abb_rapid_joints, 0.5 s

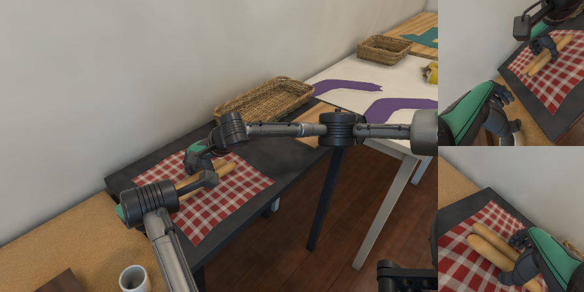R joints 82 17 -58 82 27 -97 67, 661 -65 857, 0 0 -100, 93 -36 0, 66, tips 15 5 124, 21 87 126, 4 87 126, -12 86 122, -27 87 109. L joints 106 47 -83 87 87 -61 7, 648 155 909, -1 0 -100, -82 57 0, 41, tips 15 -19 124, 21 -74 126, 4 -75 125, -12 -75 122, -27 -77 109. Torso joints 145. Base. Camera 378 420 1396, 33 -71 -61, -91 -41 -2
T_ROB_R: MoveAbsJ [82.3,16.7,-58.3,82.0,27.4,-97.3,66.8], vmax, fine, tool0;
T_ROB_R: g_MoveTo 66.2;
T_ROB_R: Set_thumb [15.0,5.4,124.4];
T_ROB_R: Set_index [21.1,86.7,125.7];
T_ROB_R: Set_middle [3.7,86.6,125.7];
T_ROB_R: Set_ring [-12.1,86.1,121.7];
T_ROB_R: Set_little [-26.9,86.9,109.5];
T_ROB_L: MoveAbsJ [106.4,46.9,-83.1,87.0,86.9,-61.2,6.6], vmax, fine, tool0;
T_ROB_L: g_MoveTo 40.7;
T_ROB_L: Set_thumb [15.1,-18.8,124.2];
T_ROB_L: Set_index [20.9,-74.3,125.6];
T_ROB_L: Set_middle [4.1,-74.8,125.3];
T_ROB_L: Set_ring [-12.4,-75.1,121.7];
T_ROB_L: Set_little [-27.4,-77.2,109.2];
Set_torso [144.9];
Set_base [0.0,0.0,0.0];

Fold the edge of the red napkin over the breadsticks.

T_ROB_R: MoveAbsJ [81.9,22.1,-54.7,93.8,30.7,-103.4,64.8], vmax, fine, tool0;
T_ROB_R: g_MoveTo 65.3;
T_ROB_R: Set_thumb [15.0,7.0,124.4];
T_ROB_R: Set_index [21.0,86.9,125.7];
T_ROB_R: Set_middle [3.7,86.9,125.7];
T_ROB_R: Set_ring [-12.0,86.3,121.6];
T_ROB_R: Set_little [-27.4,89.2,109.4];
T_ROB_L: MoveAbsJ [106.1,45.2,-83.9,93.8,81.8,-61.1,16.2], vmax, fine, tool0;
T_ROB_L: g_MoveTo 41.2;
T_ROB_L: Set_thumb [15.3,-18.7,124.2];
T_ROB_L: Set_index [20.9,-74.6,125.6];
T_ROB_L: Set_middle [4.1,-74.7,125.4];
T_ROB_L: Set_ring [-12.4,-74.9,121.7];
T_ROB_L: Set_little [-27.4,-77.0,109.2];
Set_base [0.1,0.0,0.0];
